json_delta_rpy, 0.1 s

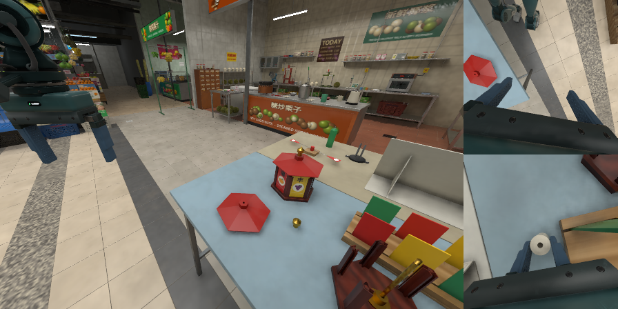R 179 -652 57, -19 26 -94, 80 60 0, 36. L 409 292 373, -1 0 -100, 0 100 0, 110. Base. Camera 120 -4 528, 87 -4 -48, -5 -100 0

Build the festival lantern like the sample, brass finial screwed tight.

{"right": {"grip": 0.00}}
